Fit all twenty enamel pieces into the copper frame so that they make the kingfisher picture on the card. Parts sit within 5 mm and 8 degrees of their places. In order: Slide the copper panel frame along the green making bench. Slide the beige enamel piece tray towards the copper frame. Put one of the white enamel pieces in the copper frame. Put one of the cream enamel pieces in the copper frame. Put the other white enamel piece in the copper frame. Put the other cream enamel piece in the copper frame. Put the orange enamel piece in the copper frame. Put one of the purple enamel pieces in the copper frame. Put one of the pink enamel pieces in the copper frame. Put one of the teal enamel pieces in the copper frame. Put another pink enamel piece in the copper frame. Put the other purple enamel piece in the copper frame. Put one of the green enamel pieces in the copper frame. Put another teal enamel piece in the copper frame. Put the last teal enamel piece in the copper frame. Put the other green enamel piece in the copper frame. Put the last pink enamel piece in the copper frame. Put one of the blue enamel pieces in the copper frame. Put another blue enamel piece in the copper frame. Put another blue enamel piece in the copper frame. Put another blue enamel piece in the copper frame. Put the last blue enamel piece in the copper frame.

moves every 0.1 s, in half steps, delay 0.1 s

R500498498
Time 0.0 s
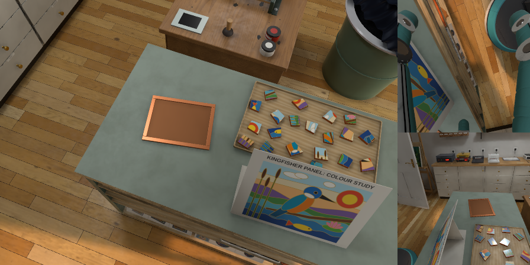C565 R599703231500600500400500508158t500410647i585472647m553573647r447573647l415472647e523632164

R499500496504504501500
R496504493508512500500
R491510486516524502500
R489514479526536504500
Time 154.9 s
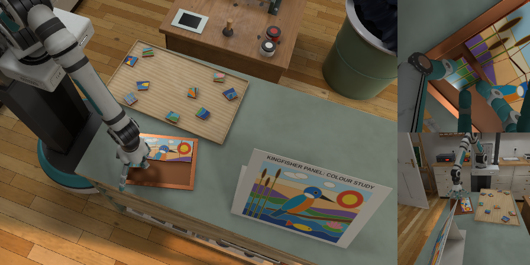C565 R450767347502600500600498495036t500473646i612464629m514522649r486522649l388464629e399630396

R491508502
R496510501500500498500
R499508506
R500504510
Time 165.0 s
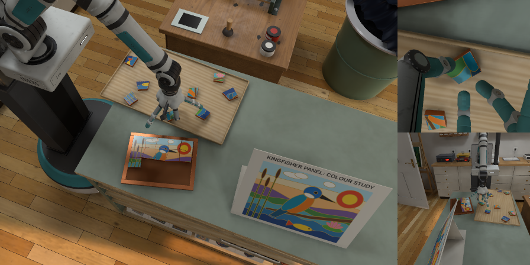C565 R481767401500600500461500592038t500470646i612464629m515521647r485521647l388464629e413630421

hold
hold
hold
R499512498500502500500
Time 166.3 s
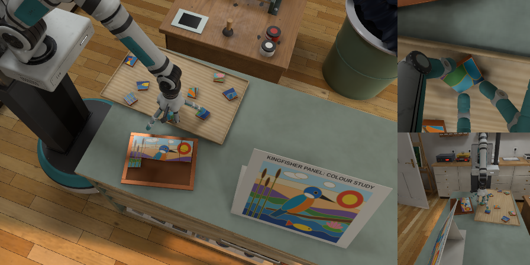C565 R481772401500600500462500592038t500475648i612464629m516522648r484523648l388464629e416633420

Rt500511499m496494499r504494499
Rt500511498m496494499r505494499
Rt500512498m496494499r505493498
Rt500514495m496492498r506491497
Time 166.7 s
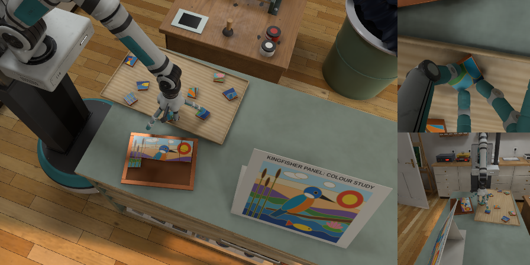C565 R481771400500600500462500592030t500481648i612464629m515521649r486521649l388464629e416633420

Rt500516493m495490496r506489495
Rt500517490m495488495r505488495
Rt500514491m496488495r503487495
hold
hold
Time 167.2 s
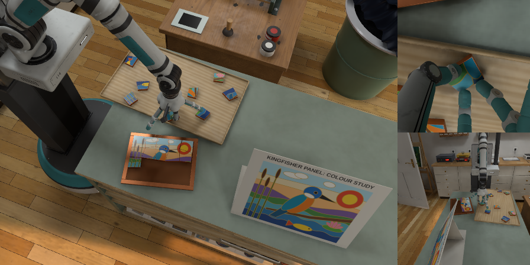C565 R481771400500600500462500592030t500481648i612464629m514521649r486521649l388464629e416633420

R496486499
R497472497500502500500
R496468493500514500500
R491472486500528500500
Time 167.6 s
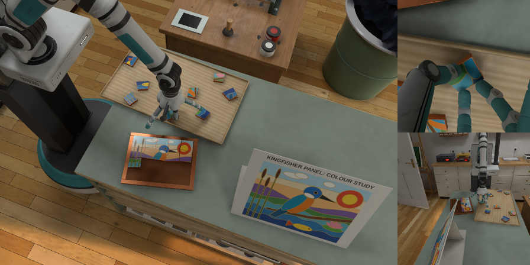C565 R481767400500600500466500594030t500481648i612464629m514521649r486521649l388464629e413630420

R488480473500550500500
R484486461500570500500
R482492453500584500500
R481496450500590500500
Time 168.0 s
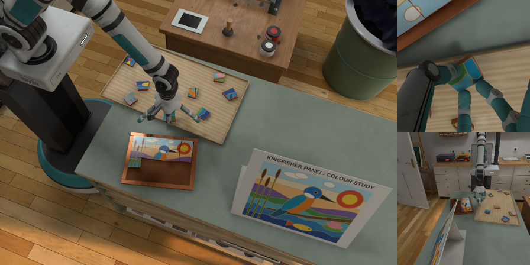C565 R478764392500600500515500599030t500481648i612464629m514521649r486521649l388464629e410629417

R481498450500592500500
R479498450498594501500
R479498450498594501500
R481498450500594500500
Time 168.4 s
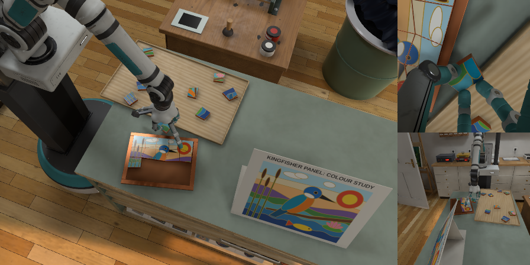C565 R474764381500600500576501565030t500481648i612464629m514521649r486521649l388464629e409629413

R479498450500594500500
R478498452500594500500
R480498452498592500500
R481498450498592500500
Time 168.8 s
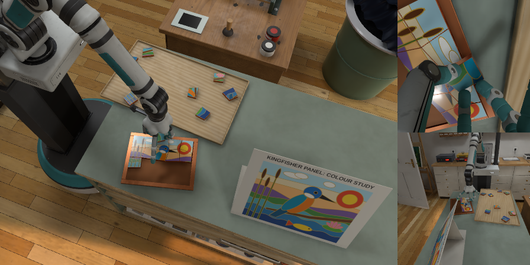C565 R470764372500600500600500507030t500481648i612464629m514521649r486521649l388464629e408630409

R481498450500594500500
R479498450500594500500
R479498450500594500500
R481498450498594500500
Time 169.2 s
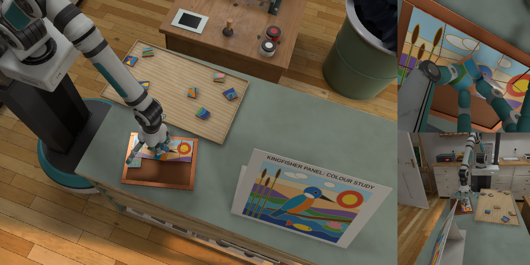C565 R465764359500600500574500433030t500481648i612464629m514521649r486521649l388464629e405631403

R480500452498594500500
R480502454500592500500
R481504457500584500500
R484508461498572500500
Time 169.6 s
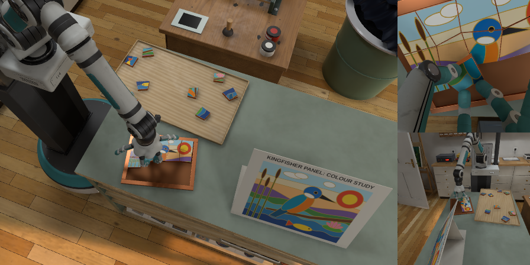C565 R461765349499600500514500401030t500481648i612464629m514521649r486521649l388464629e404633397

R488508473498552500500
R491508484500532498500
R496504493500516498500
hold
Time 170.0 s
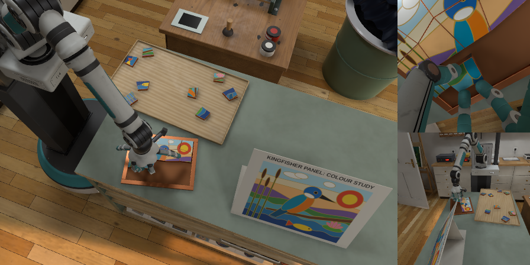C565 R460767345500600500485500401030t500481648i612464629m514521649r486521649l388464629e404635395

hold
R498498501
hold
R498498501
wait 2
R499502506
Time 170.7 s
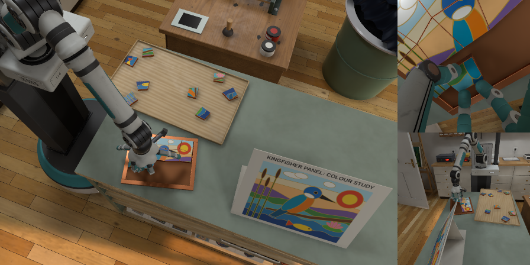C565 R460767345500600500486500401030t500481648i612464629m514521649r486521649l388464629e404635395

R498504508500498500500
R499508506
R499510504
R495508505
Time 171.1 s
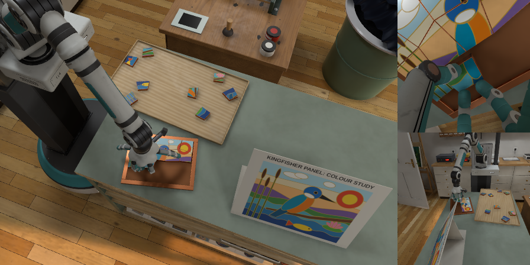C565 R460769346500600500487500401030t500481648i612464629m514521649r486521649l388464629e405635395

R492506508
R492506506
R497508503
hold
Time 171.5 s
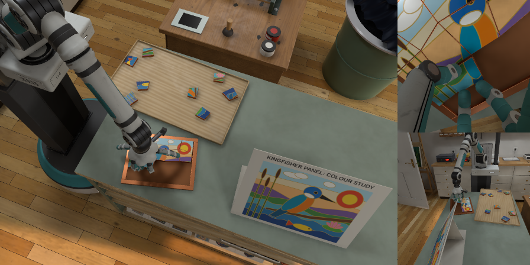C565 R459771347500600500486500401030t500481648i612464629m514521649r486521649l388464629e405636395

hold
R498498501
hold
Rt500493499m504506500r497504500
Rm503505500r496505500
Rt500493499m503504500
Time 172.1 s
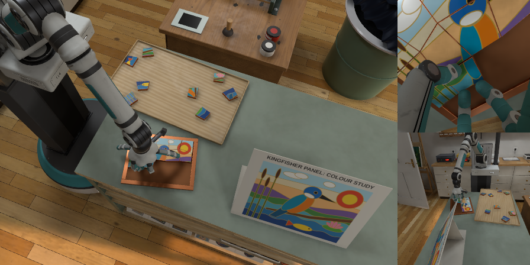C565 R459771347500600500486500401030t500481647i612464629m514522649r486521649l388464629e405636395

Rt500490500m504504500r497505500
Rt500494500m504503499r498502499
Rt500497500
Rt500501500m502501498r499500498
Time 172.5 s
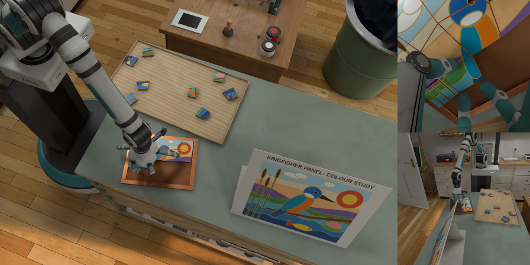C565 R459771347500600500486500401047t500470647i612464629m518527649r482526649l388464629e405636395

hold
hold
hold
R498488500
R500478502
